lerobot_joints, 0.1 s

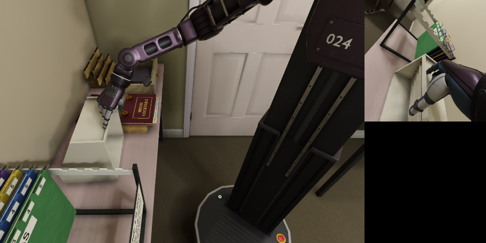R joints -34 42 32 80 86 -41 -69, 275 -524 963, 11 -18 -98, 96 26 7, 57, tips 11 -10 103, 15 83 105, 5 37 62, -8 34 55, -18 32 50. Torso joints 912. Base. Camera 551 -32 1466, -57 -42 -70, -61 79 3
{"j1.pos": -33.7, "j2.pos": 41.5, "j3.pos": 31.7, "j4.pos": 80.2, "j5.pos": 85.6, "j6.pos": -40.7, "j7.pos": -69.2, "grip.pos": 71, "thumb_x.pos": 11.5, "thumb_y.pos": -10.0, "thumb_z.pos": 103.3, "index_x.pos": 14.5, "index_y.pos": 83.2, "index_z.pos": 105.5, "middle_x.pos": 5.3, "middle_y.pos": 36.5, "middle_z.pos": 62.4, "ring_x.pos": -8.4, "ring_y.pos": 33.7, "ring_z.pos": 55.4, "little_x.pos": -18.0, "little_y.pos": 32.4, "little_z.pos": 49.6, "t1.pos": 912.3, "forward.pos": 0.0, "left.pos": 0.0, "turn_left.pos": 0.0}

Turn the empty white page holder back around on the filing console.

{"j1.pos": -35.9, "j2.pos": 41.5, "j3.pos": 32.5, "j4.pos": 83.5, "j5.pos": 82.6, "j6.pos": -39.6, "j7.pos": -62.6, "grip.pos": 71, "thumb_x.pos": 12.7, "thumb_y.pos": -10.6, "thumb_z.pos": 103.4, "index_x.pos": 17.6, "index_y.pos": 82.4, "index_z.pos": 105.7, "middle_x.pos": 5.3, "middle_y.pos": 36.5, "middle_z.pos": 62.5, "ring_x.pos": -8.4, "ring_y.pos": 33.7, "ring_z.pos": 55.4, "little_x.pos": -17.8, "little_y.pos": 32.4, "little_z.pos": 49.6, "t1.pos": 912.3, "forward.pos": 0.0, "left.pos": 0.0, "turn_left.pos": 0.0}
